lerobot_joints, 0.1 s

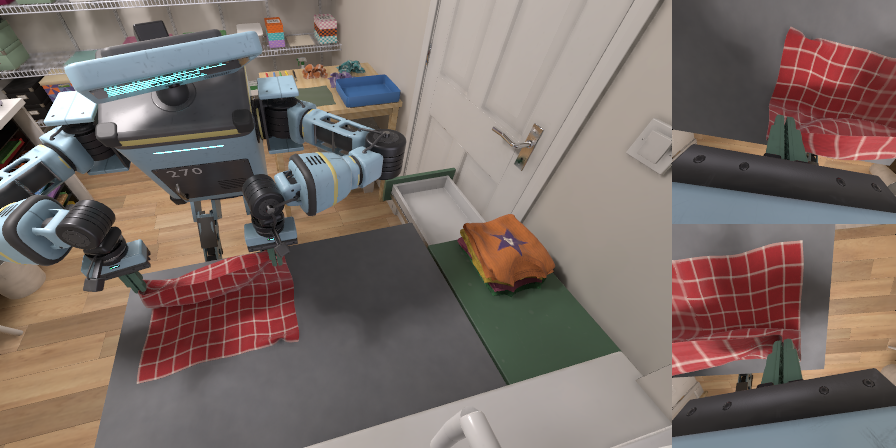R joints 111 40 -78 119 -93 98 68, 433 -147 922, 2 1 -100, 18 -98 0, 2. L joints 121 45 -89 120 93 -91 77, 431 175 929, 1 -1 -100, 2 -100 1, 2. Torso joints 383. Base. Camera 917 217 1553, -67 15 -73, 22 98 0
{"right_j1.pos": 111.1, "right_j2.pos": 39.5, "right_j3.pos": -78.1, "right_j4.pos": 119.1, "right_j5.pos": -92.6, "right_j6.pos": 98.4, "right_j7.pos": 68.3, "right_grip.pos": 2, "left_j1.pos": 121.2, "left_j2.pos": 45.1, "left_j3.pos": -88.6, "left_j4.pos": 120.5, "left_j5.pos": 92.9, "left_j6.pos": -91.3, "left_j7.pos": 76.6, "left_grip.pos": 2, "t1.pos": 383.3, "forward.pos": 0.0, "left.pos": 0.0, "turn_left.pos": 0.0}

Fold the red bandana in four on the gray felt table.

{"right_j1.pos": 113.0, "right_j2.pos": 41.3, "right_j3.pos": -77.6, "right_j4.pos": 123.5, "right_j5.pos": -89.7, "right_j6.pos": 99.1, "right_j7.pos": 74.6, "right_grip.pos": 0, "left_j1.pos": 122.1, "left_j2.pos": 46.1, "left_j3.pos": -87.8, "left_j4.pos": 124.4, "left_j5.pos": 94.5, "left_j6.pos": -92.1, "left_j7.pos": 79.5, "left_grip.pos": 2, "t1.pos": 384.3, "forward.pos": 0.1, "left.pos": -0.2, "turn_left.pos": 0.0}
